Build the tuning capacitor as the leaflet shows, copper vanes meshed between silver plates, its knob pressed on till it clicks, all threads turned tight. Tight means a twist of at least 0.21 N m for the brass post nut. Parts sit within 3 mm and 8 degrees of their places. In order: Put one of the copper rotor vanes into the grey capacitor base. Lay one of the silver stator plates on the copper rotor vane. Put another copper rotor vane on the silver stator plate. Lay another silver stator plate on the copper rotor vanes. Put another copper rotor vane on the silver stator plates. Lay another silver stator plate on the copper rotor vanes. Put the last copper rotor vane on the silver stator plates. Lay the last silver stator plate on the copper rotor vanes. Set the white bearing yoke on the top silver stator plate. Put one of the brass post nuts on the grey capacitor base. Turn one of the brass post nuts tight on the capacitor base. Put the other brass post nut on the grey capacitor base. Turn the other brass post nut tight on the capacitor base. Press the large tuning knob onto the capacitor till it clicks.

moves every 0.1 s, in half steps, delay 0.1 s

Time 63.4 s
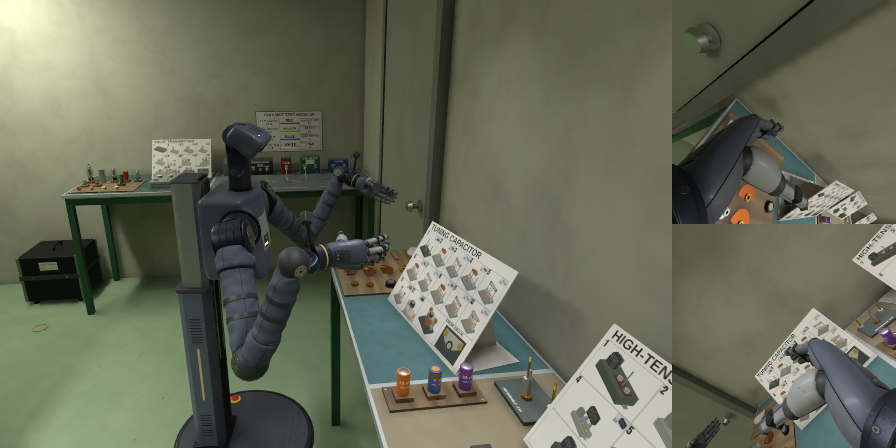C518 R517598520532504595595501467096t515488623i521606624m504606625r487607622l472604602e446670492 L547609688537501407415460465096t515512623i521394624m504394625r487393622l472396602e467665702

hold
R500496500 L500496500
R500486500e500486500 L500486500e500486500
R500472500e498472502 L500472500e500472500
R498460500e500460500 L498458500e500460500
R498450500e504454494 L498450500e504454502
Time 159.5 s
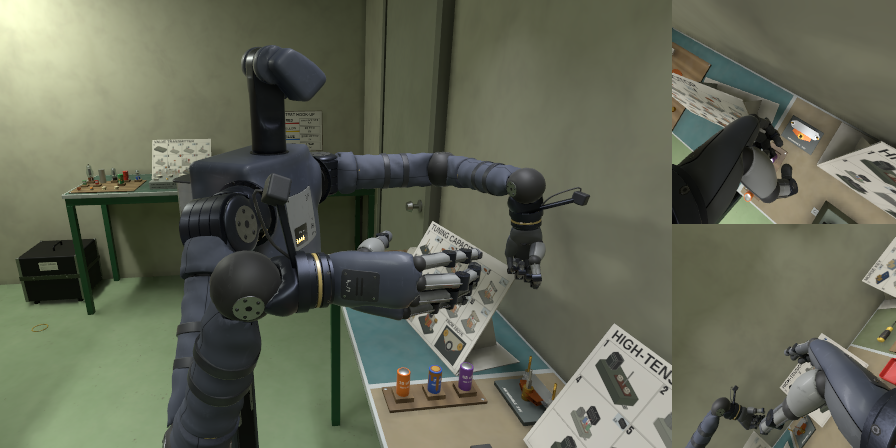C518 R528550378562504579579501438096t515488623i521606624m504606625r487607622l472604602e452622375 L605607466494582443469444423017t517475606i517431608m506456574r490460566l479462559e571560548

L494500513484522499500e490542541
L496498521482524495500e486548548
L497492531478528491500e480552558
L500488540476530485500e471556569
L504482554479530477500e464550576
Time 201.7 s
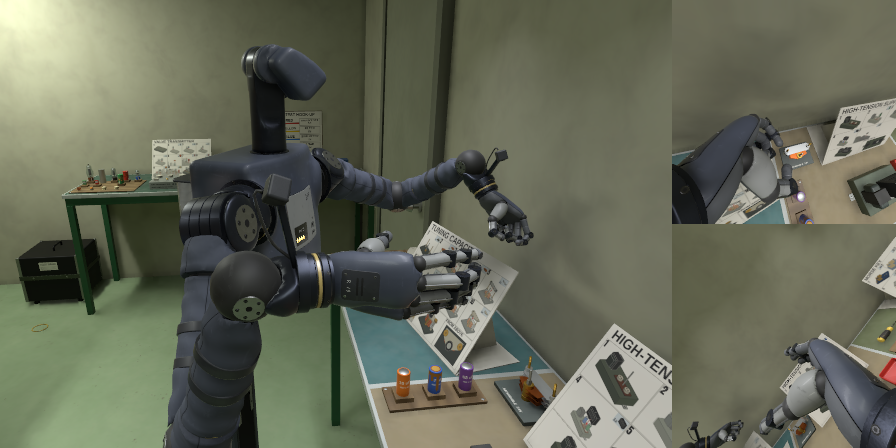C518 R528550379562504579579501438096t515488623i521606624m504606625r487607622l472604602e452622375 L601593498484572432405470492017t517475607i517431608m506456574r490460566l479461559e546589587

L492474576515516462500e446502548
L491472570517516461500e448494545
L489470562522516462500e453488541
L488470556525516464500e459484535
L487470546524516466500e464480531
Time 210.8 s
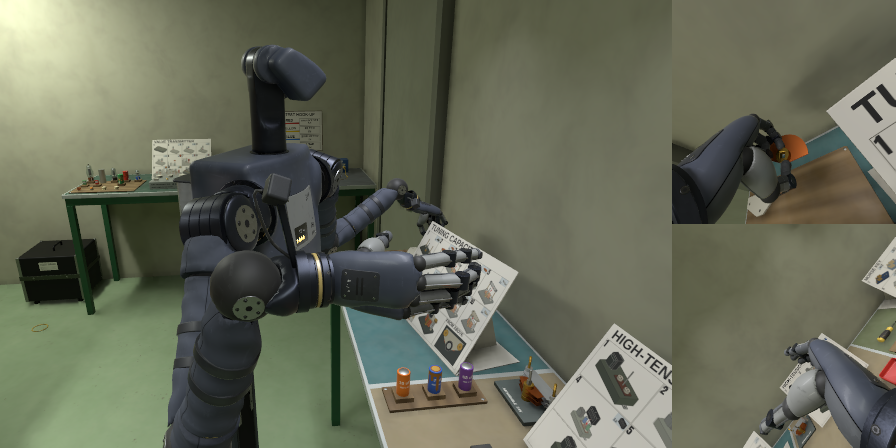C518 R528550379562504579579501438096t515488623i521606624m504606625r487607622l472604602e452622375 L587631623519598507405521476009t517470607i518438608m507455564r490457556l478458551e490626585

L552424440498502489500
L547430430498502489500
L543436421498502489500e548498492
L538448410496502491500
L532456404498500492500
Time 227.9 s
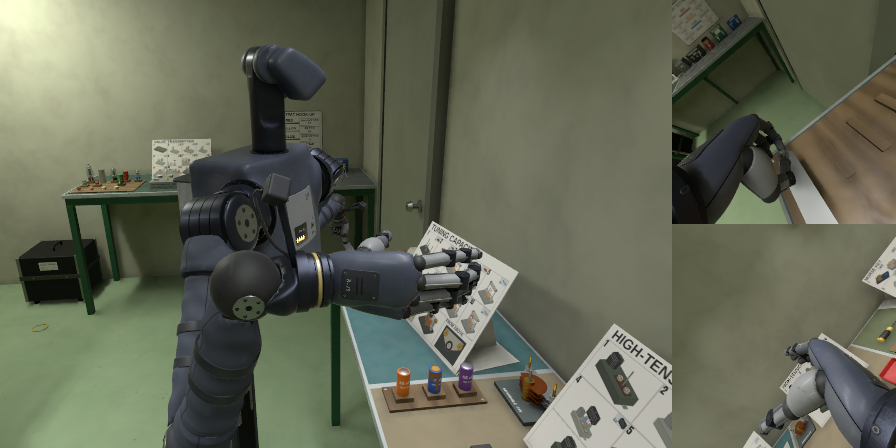C518 R528550379562504579579501438096t515488623i521606624m504606625r487607622l472604602e452622375 L509663679512599494498494400004t518467606i518440608m507455563r490457556l478458551e467622585

L563436438507522493500m500500502
L564436436508524491500l501501501
L563436438510524492500m500501502r500500501l501501501
L563436438510524492500
L563436438510524492500
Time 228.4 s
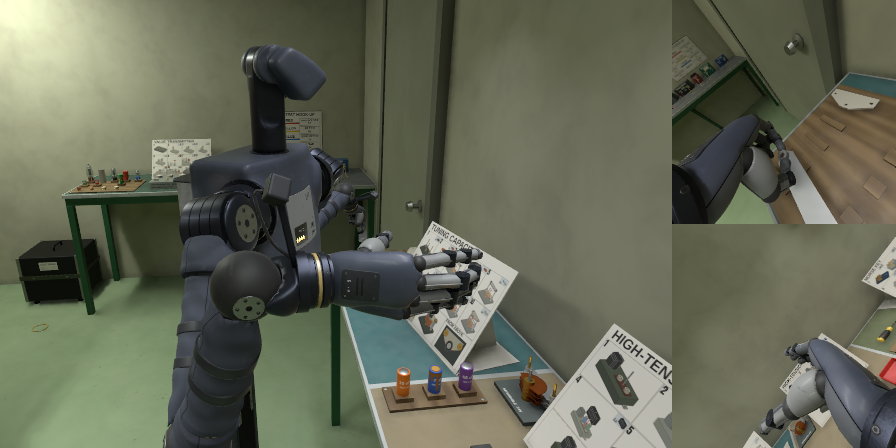C518 R528550379562504579579501438096t515488623i521606624m504606625r487607622l472604602e452622375 L527644662518598501475506403004t518467606i518441609m507455566r490458558l478459553e464625579

L562436435511524493500t499500500i501504498r500500501l500500501
L562436435510522495500
L563436438510522495500e509494515
L563436438511524493500t500499499m500500501
L563436438513524494500
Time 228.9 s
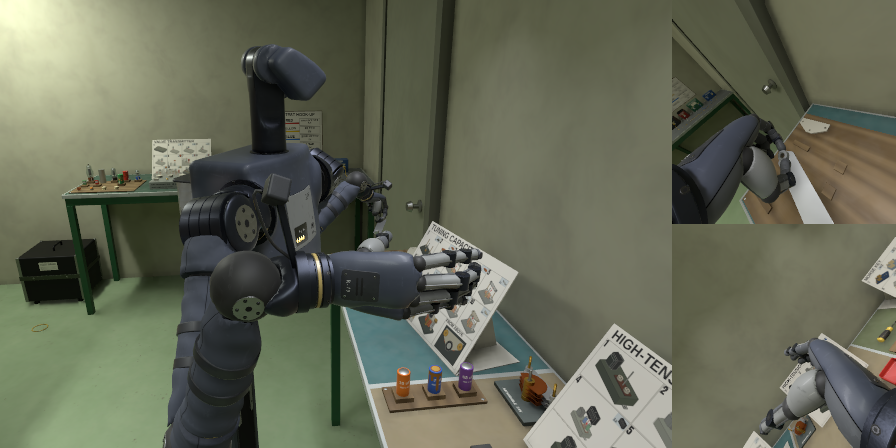C518 R528550378562504579579501438096t515488623i521606624m504606625r487607622l472604602e452622375 L543628646524597507458516411004t517468607i519441609m507456566r490458559l478459554e465625580

L563436438512522496500
L564436436512522496500
L564436436512524496500
L562438435512524496500
L560442431511522498500
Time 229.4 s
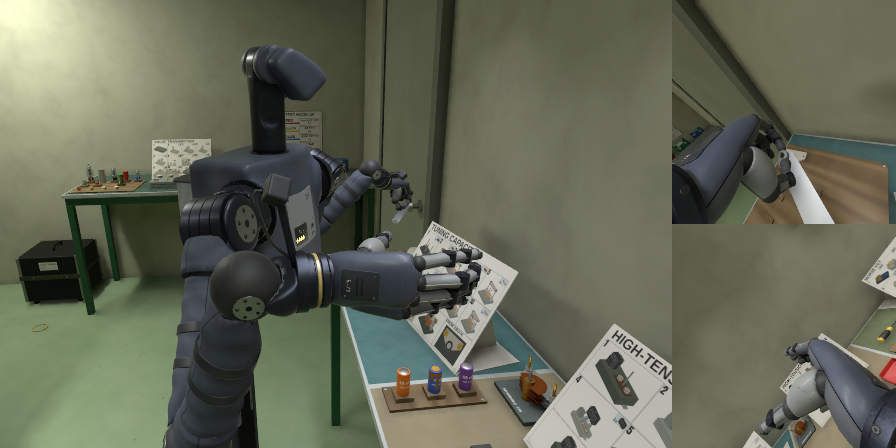C518 R528550378562504579579501438096t515488623i521606624m504606625r487607622l472604602e452622375 L562608628531594513439530426004t518468606i519441609m507456567r490458559l478459554e473622587

L557448425508520498500e546474536
L556452419504520498500e549470535
L553460413501518498500e553470531
L549468408497518501500e560470529
L542478404494516501500e559470526
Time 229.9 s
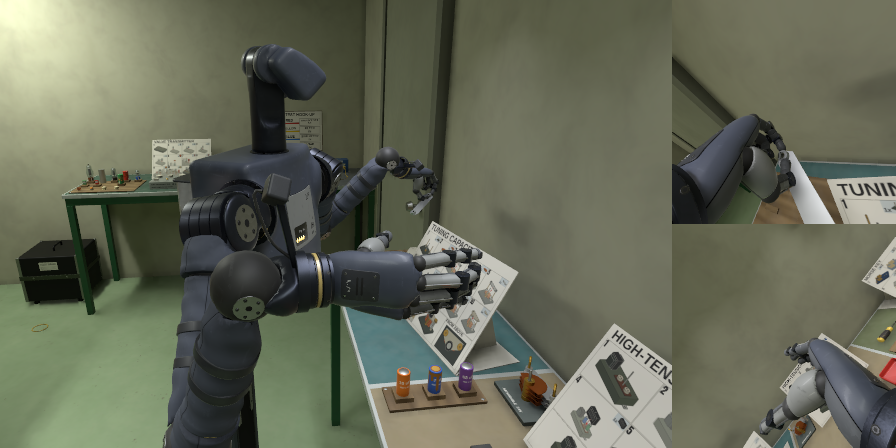C518 R528550379562504579579501438096t515488623i521606624m504606625r487607622l472604602e452622375 L578595607535593514427536441004t518468606i519441609m507456567r490458559l478459554e486615597

L539484401492514502500
L535488399489514502500
L534492398487514501500
L532494397486512503500
L532494397485512502500
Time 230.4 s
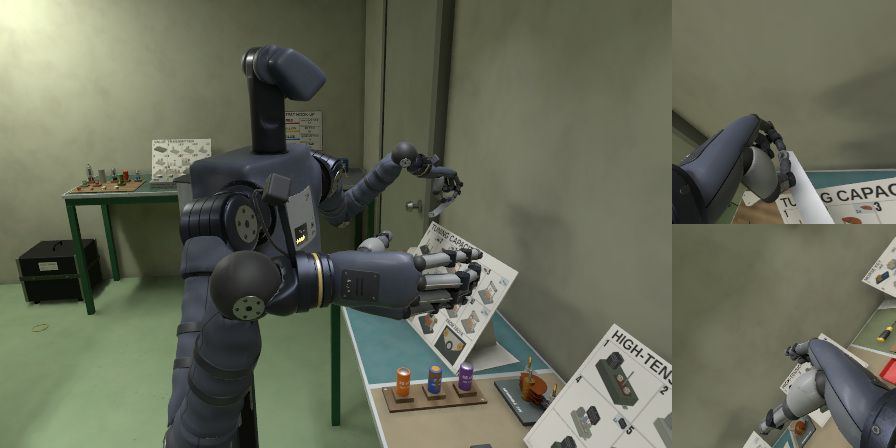C518 R528550379562504579579501438096t515488623i521606624m504606625r487607622l472604602e452622375 L589591579534594502419530449004t518468606i519441609m507456567r490458559l478459554e503606602

L532494397486512500500e562446511
L532496397486514500500
L531496399485514502500
L531496402486512500500
L533496403486512500500e575486464
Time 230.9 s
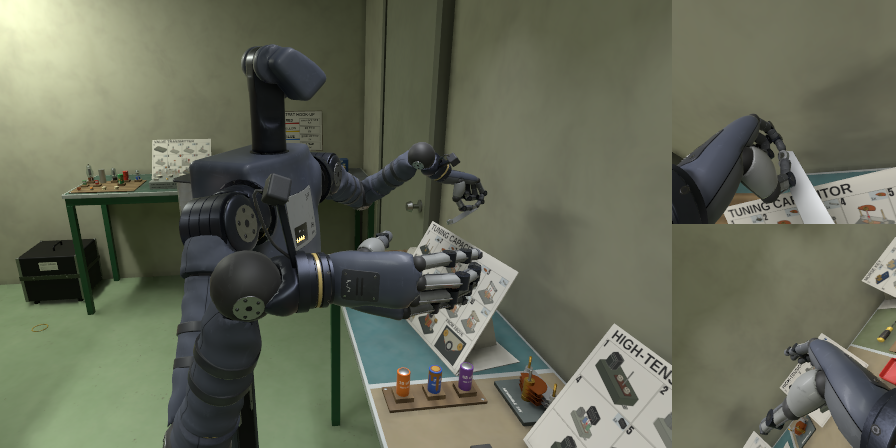C518 R528550379562504579579501438096t515488623i521606624m504606625r487607622l472604602e452622375 L598590551532594486414523455004t518468606i519441609m507456567r490458559l478459554e521591605

L534494398484512499500
L534494394484512499500
L531494394487512499500
L528496404487512499500
L524496418488510500500
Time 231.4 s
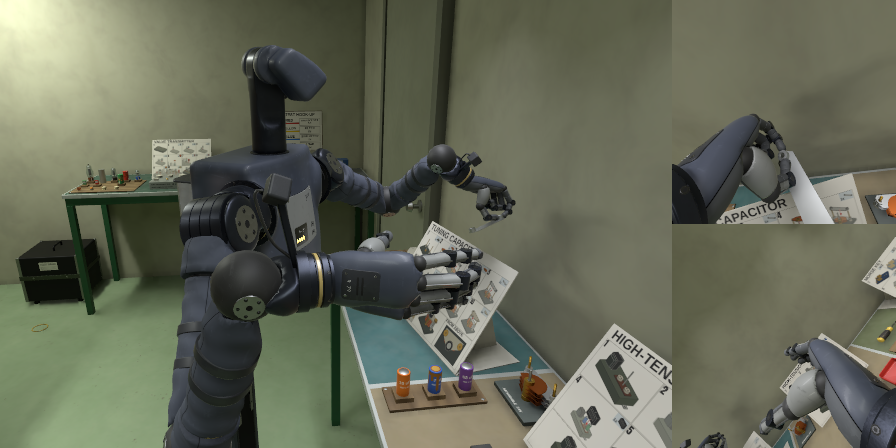C518 R528550379562504579579502438096t515488623i521606624m504606625r487607622l472604602e452622375 L607588523530591472409518462004t518468606i519441609m507456567r490458559l478459554e542595588

L515496450493506500500
L506498483497502498500
hold
L498500503
hold
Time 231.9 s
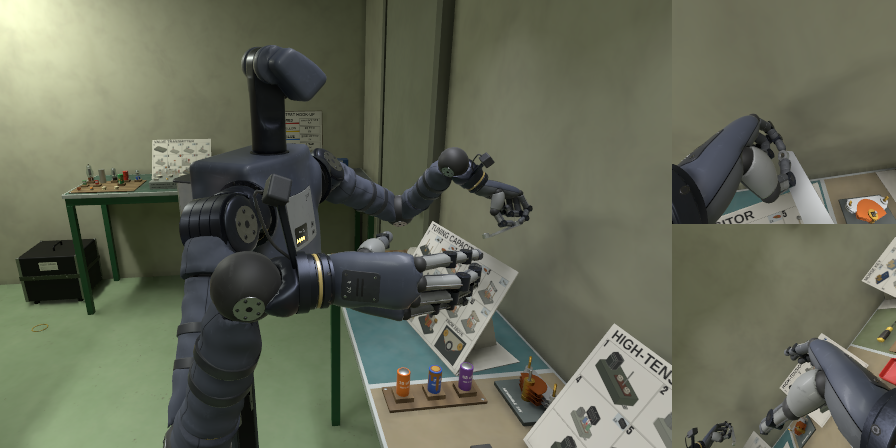C518 R528550378562504579579502438096t515488623i521606624m504606625r487607622l472604602e452622375 L610588511529589465408516465004t518468606i519441609m507456567r490458559l478459554e548598579

hold
hold
L499502494
L499506487501500503500e506494499
L501512477500500504500e511492490
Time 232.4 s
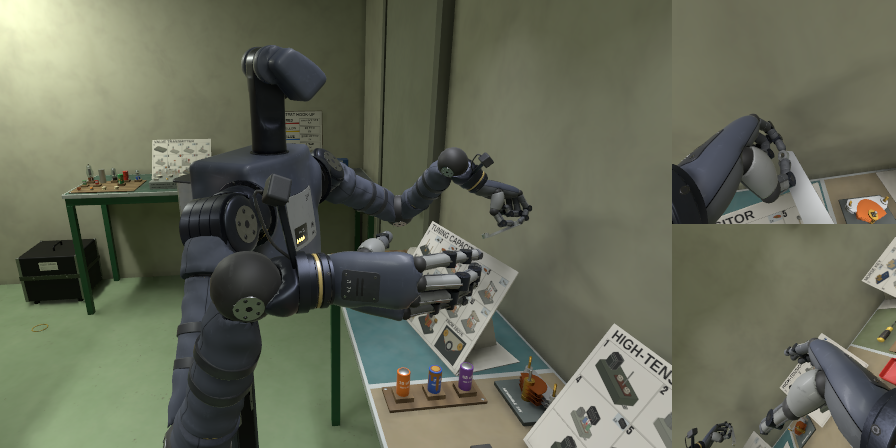C518 R528550378562504579579502438096t515488623i521606624m504606625r487607622l472604602e452622375 L610588511529589465408516465004t518468606i519441609m507456567r490458559l478459554e548598579

L500516467501500506500e517490485
L497520456500498507500e522488476
L495522447500496507500e527484472
L494528439502496508500e531480465
L491532435502494511500e535476456
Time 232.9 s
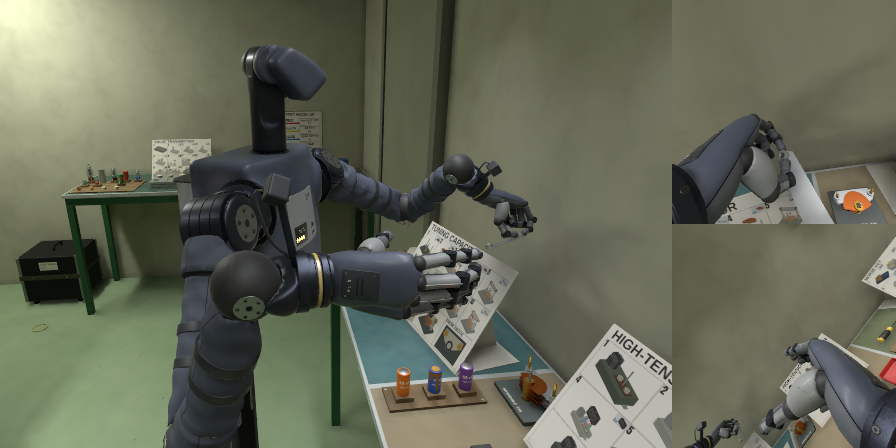C518 R528550379562504579579501438096t515488623i521606624m504606625r487607622l472604602e452622375 L609593501524591466407511464004t518468606i519441609m507456567r490458559l478459554e553595574

L490532430501490513500e538472451
L487534428500486514500e540466445
L482536427499482516500e538458439
L480538431499476516500e536454435
L483540437498470518500e534446431
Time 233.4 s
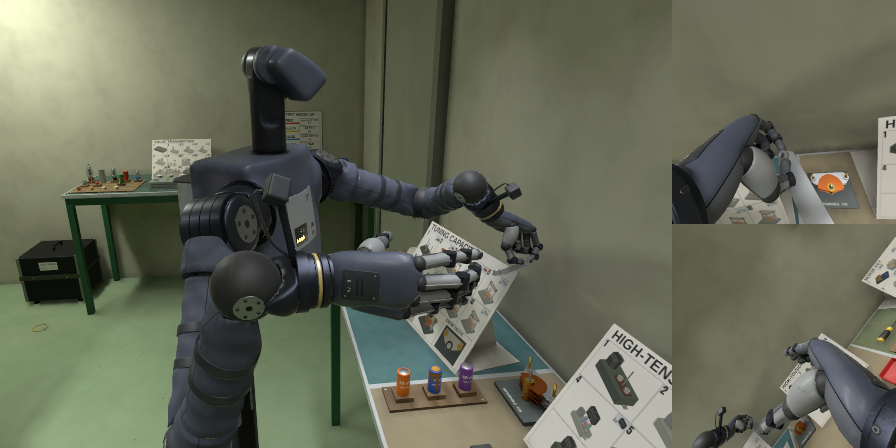C518 R528550379562504579579501438096t515488623i521606624m504606625r487607622l472604602e452622375 L606602482517594469411500454004t518468606i519441609m507456567r490458559l478459554e563587560

L486538447497464519500e530438434
L492534460496458521500e524434439
L501528477494452520500e517438451
L507520493494452517500e511440464
L514510504493456515500e507442478
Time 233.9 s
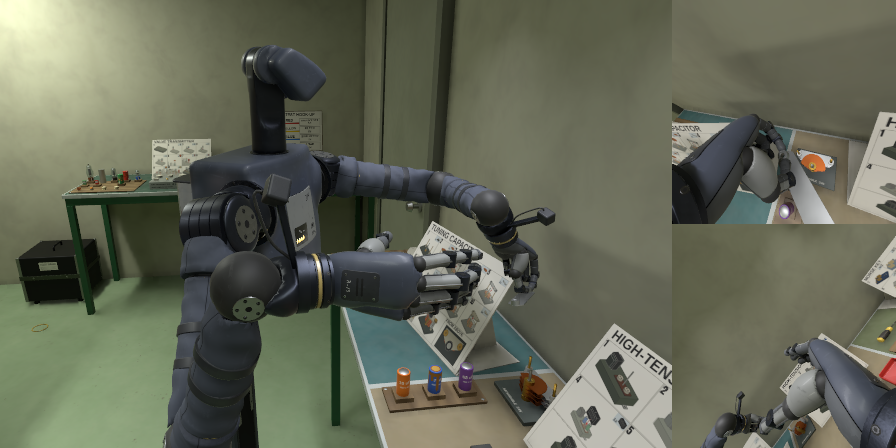C518 R528550378562504579579502438096t515488623i521606624m504606625r487607622l472604602e452622375 L603613469511595471435485426004t518468606i519441609m507456567r490458559l478459554e570571543

L516502512493464512500e504452486
L516498515494470510500e503464495
L514496511496478507500e499476497
L507498507498488503500e500488496
hold
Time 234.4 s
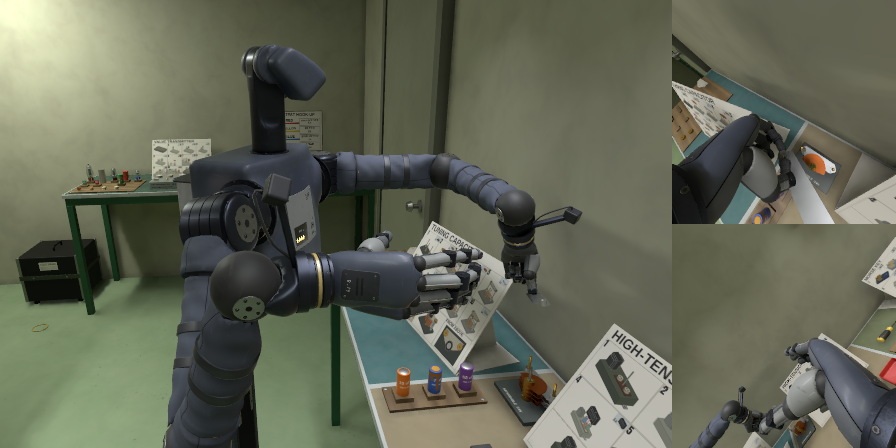C518 R528550379562504579579502438096t515488623i521606624m504606625r487607622l472604602e452622375 L607614471511594469464475410004t518468606i519441609m507456567r490458559l478459554e571559540

L500498500
L500498500
hold
L501504503500498500500
L506530506508492503500
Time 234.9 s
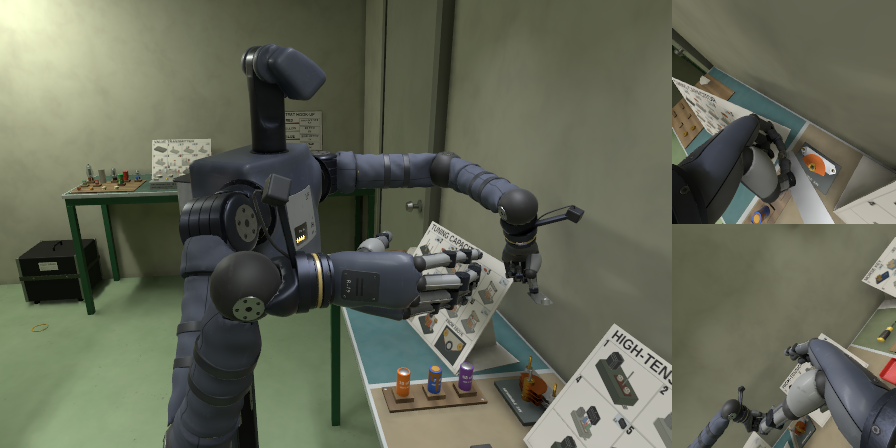C518 R528550378562504579579502438096t515488623i521606624m504606625r487607622l472604602e452622375 L607613472511594469465475410004t518468606i519441609m507456567r490458559l478459554e571559540

L512562510516484505500
L519586512522478507500
L521596516525474506500
L518594516523474505500e491546435
L513588513519476503500e486542439
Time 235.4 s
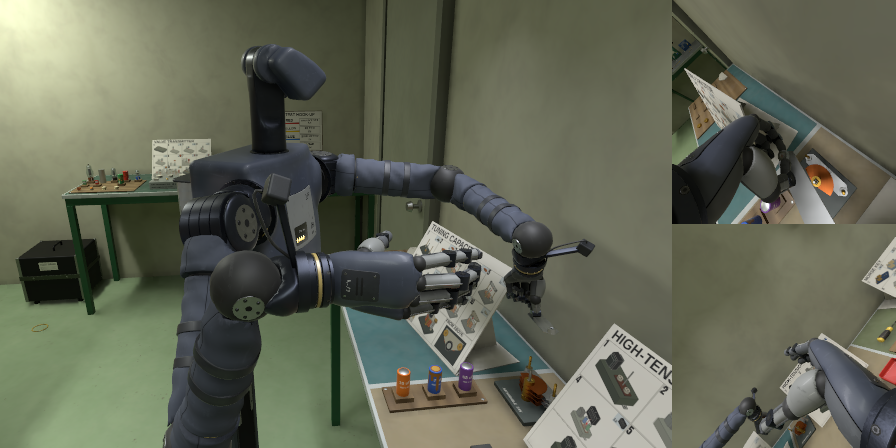C518 R528550378562504579579502438096t515488623i521606624m504606625r487607622l472604602e452622375 L611631475510598485481487403004t518468606i519441609m507456567r490458559l478459554e571567530

L506572509512482500500
L500558504503490499500
L499536502t501498499
L499516502
L500502500501500498500
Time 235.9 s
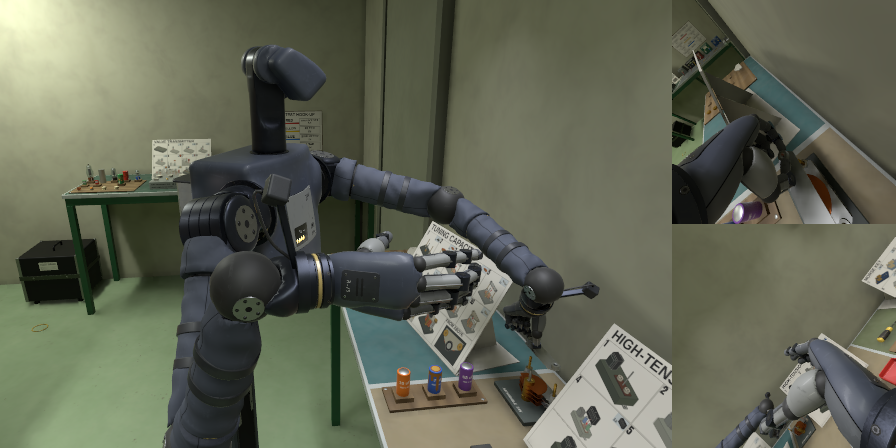C518 R528550378562504579579502438096t515488623i521606624m504606625r487607622l472604602e452622375 L613648478509599496495496400004t518468606i519441609m507456567r490458559l478459554e568577519

hold
L498500499500500500500
hold
L500502500
L502512501501500498500
